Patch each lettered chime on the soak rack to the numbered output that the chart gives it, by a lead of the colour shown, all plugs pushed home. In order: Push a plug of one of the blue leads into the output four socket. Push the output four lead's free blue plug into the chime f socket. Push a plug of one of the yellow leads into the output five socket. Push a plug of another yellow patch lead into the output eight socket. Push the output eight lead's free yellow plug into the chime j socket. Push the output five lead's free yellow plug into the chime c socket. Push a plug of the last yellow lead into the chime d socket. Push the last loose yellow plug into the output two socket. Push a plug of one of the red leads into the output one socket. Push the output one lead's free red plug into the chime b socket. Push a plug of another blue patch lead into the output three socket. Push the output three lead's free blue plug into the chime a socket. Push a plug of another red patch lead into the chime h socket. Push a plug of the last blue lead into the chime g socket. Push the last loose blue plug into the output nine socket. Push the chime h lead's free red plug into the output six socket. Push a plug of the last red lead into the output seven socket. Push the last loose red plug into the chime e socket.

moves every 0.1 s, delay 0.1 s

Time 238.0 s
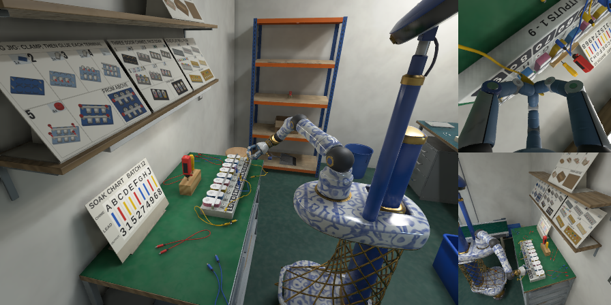C526 R532686614416549477459414469001t500491630i508502634m492502633e595608562

hold
hold
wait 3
R498502500
R496504501501499501500
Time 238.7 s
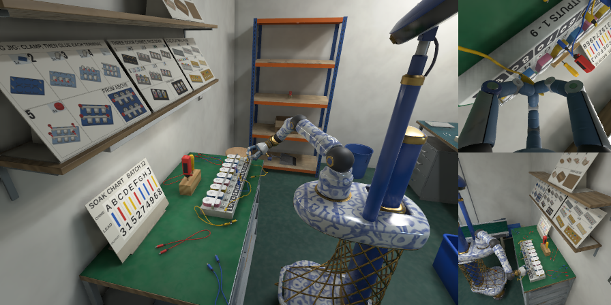C526 R532686614416549477459414469001t500491630i508502634m492502634e595609562

R495506501
R495506501
R495505501501500500500
R496505501
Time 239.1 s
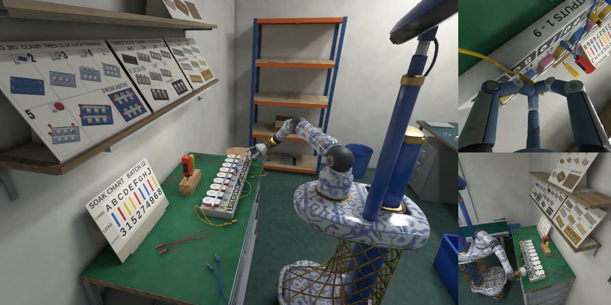C526 R530688614416548477460414468001t500491630i508502634m492502634e594612563

R496504501
R496504501
R496503501
R496503500
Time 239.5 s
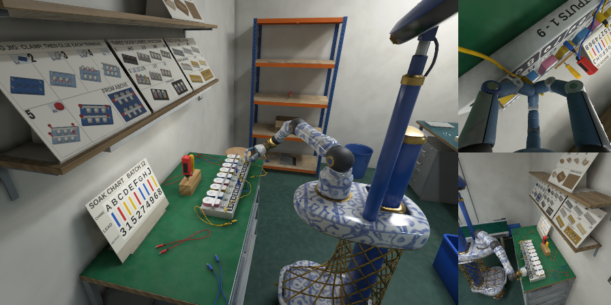C526 R528690615416548477460414467001t500492630i508502634m492502634e593614563

R497503500
R497504500
R499504501501500498500
R501504500501500495500
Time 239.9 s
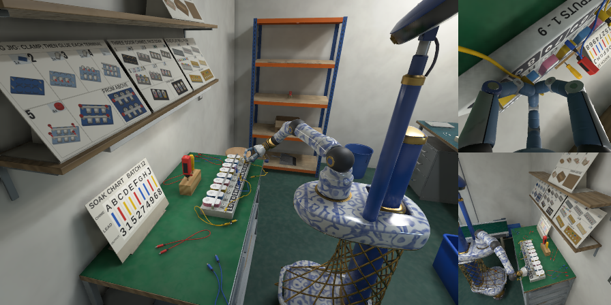C526 R527690615416548477460414467001t500492629i508503634m492503634e593615563

R503504500502500492500t500502499
R504504500503500489500i487494491
R504504501504500487500
R502504500503500487500m512494491
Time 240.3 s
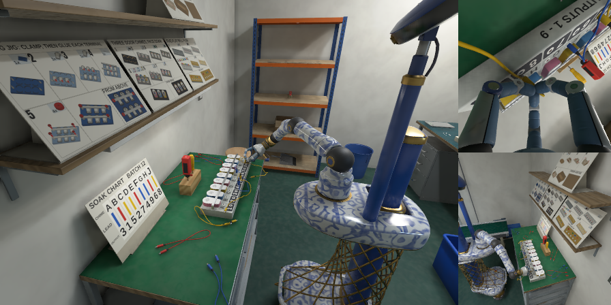C526 R528691615422559479450421464001t500493630i508504634m491504634e589609561

R501504500502500489500t500502499
R501504500501500492500
hold
R500505500500500498500
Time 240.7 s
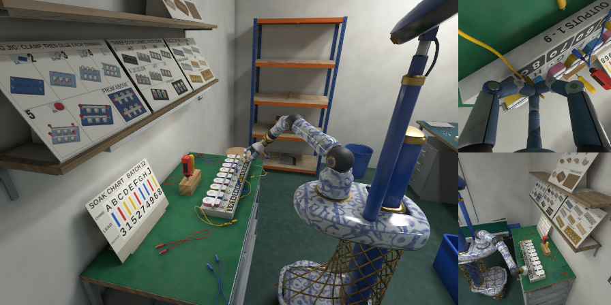C526 R529691615430568481441429462001t500493630i509503634m491504633e586606559

hold
hold
R500502500500500499500
R500500500
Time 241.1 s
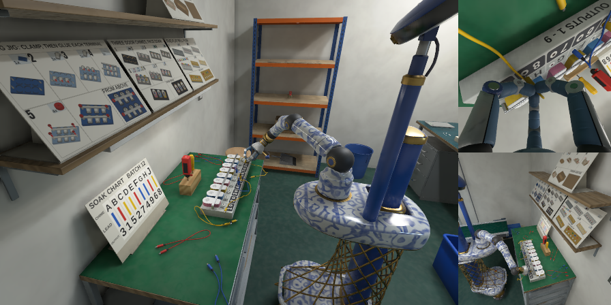C526 R529691615430569481441429462001t500493630i509503634m491504633e586605559

R500499500
hold
Rt500503498
hold
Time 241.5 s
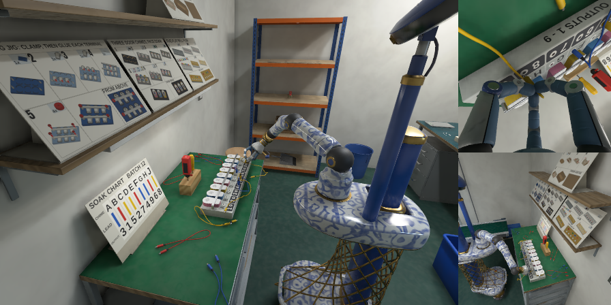C526 R529690615430569481440429462001t500492630i509502634m491503634e586605559

hold
R500498500e495500498
R500496500e497497497
R500496499498502499500e498496498
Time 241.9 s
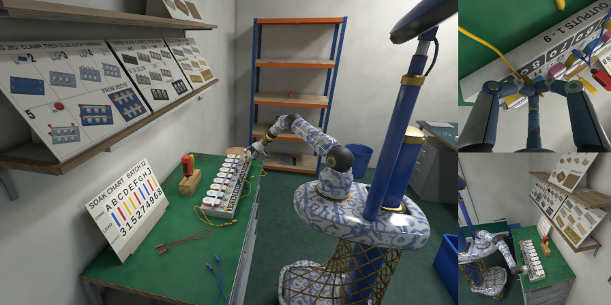C526 R529690615431569481440430462001t500492630i508502634m491503634e585605558

R501498499496504498500
R500499499495505498500
R500500500495506498500
R500500500495506498500
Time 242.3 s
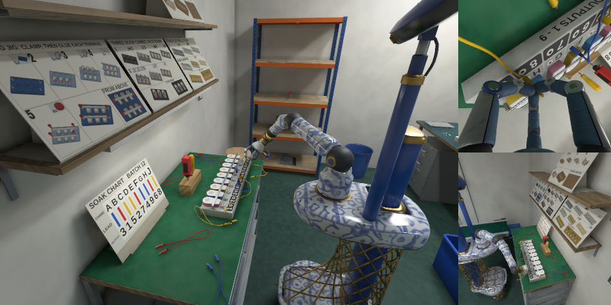C526 R529689615431570481436429471001t500492630i508502634m491503634e585603558

R501500500495505498500
R501501500
R500502500499501499500
R500503500
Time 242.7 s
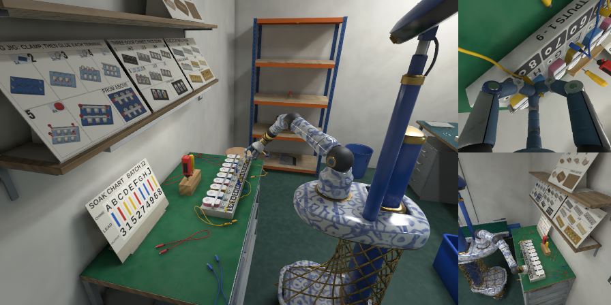C526 R529690615432571481433429477001t500492630i508502634m491503634e584604558

R500503500
R500503500
R500502500
R500503500
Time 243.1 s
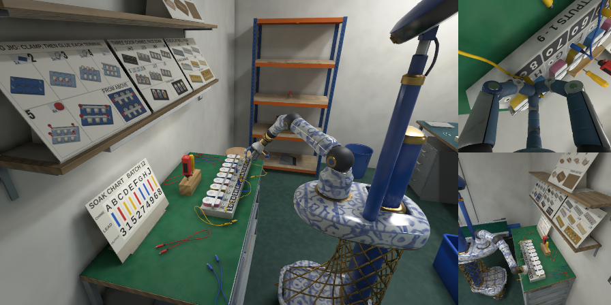C526 R529691615432571481433429477001t500492630i508502634m491503634e584604558

hold
R500503500
hold
hold
hold
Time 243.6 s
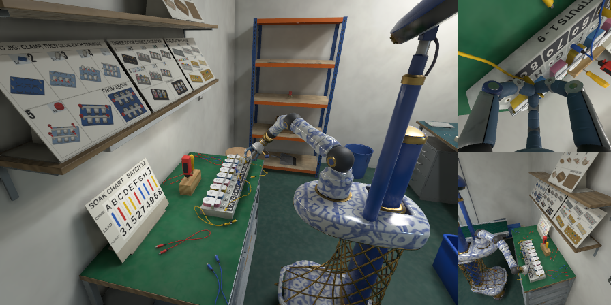C526 R529691615432571481433429477001t500492630i508502634m491503634e584605558

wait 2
R500504501
hold
R500504500
R500504500
hold
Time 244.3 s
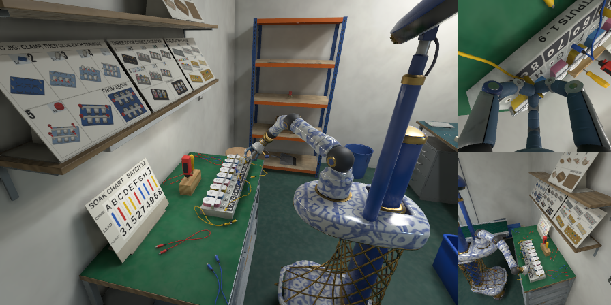C526 R529691615432571481433429477001t500492630i508503634m491503634e584605558

hold
R500504500
hold
hold
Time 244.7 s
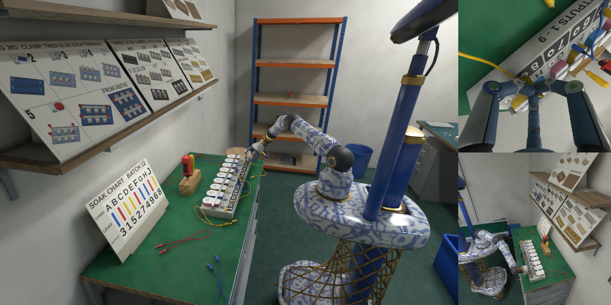C526 R529691615432571481433429477001t500492630i508503634m491503634e584605558

hold
R499505501
R499506501
hold
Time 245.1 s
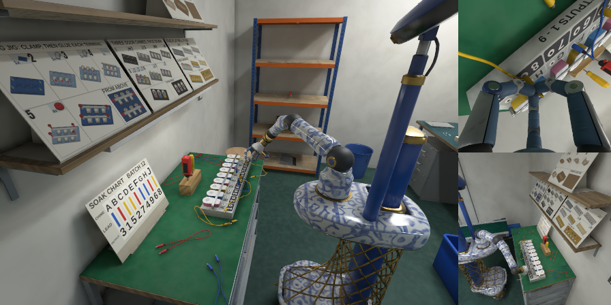C526 R529691615432570481433429477001t500492630i509503634m491503634e584606558

R499507500
R499508500
R499508500
hold
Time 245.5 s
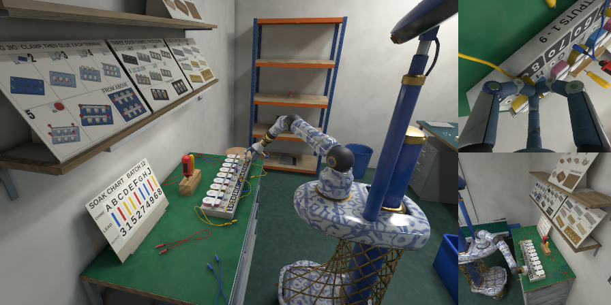C526 R529692615432570481433429477001t500493630i509504634m491504634e584606558

hold
R500504501
R501502501
R501500501
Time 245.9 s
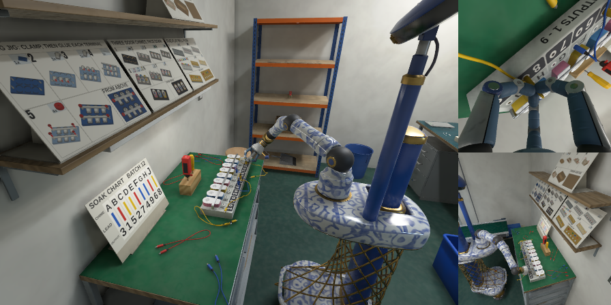C526 R529693615432571481433429477001t500493630i509503634m491503634e584606558

R501499501
hold
hold
Rm513495491
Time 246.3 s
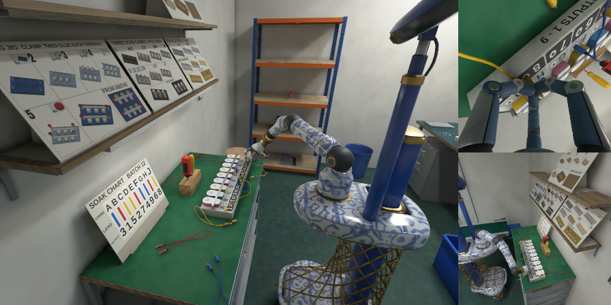C526 R529692615432571481433429477001t500492630i509503634m491503634e585606558

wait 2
Rt500502499i489496492m511496492
Rt500497500i496500495m504500495
Rt500492502i504505498m496505498
Rt500490503i507506499m493506499
Rt500493502i507507500m492507500
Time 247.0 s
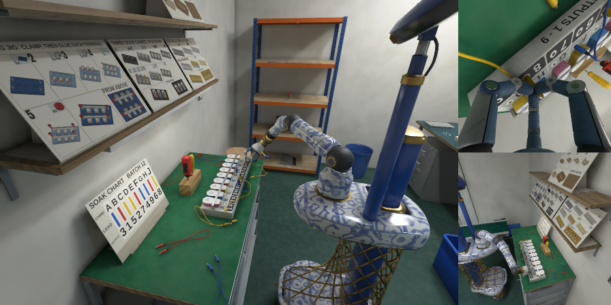C526 R529692615432571482433429477013t500484633i513507632m488507632e585606558

Ri505504501m495504501
Ri502501500
hold
R503496500m500499500
R510490501
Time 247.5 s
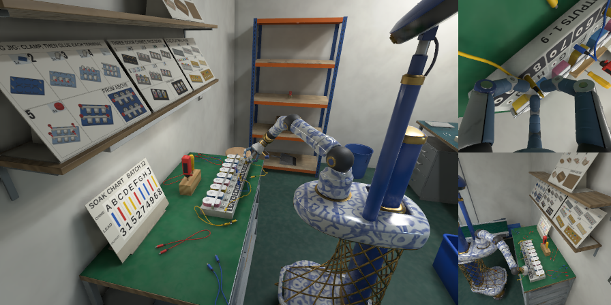C526 R529692615432571481433429477020t500482633i516509633m484510633e585605558

R517484500498502499500
R522480496493506496500
R521483489488512492500
R516491482484517488500
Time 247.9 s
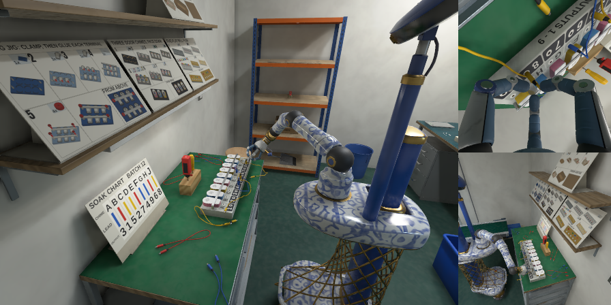C526 R537686615433572481429431486020t500482633i516509633m484509633e586596556

R511497477482520486500
R509499476481522486500
R508499477482523486500e483483482
R508500476482523486500
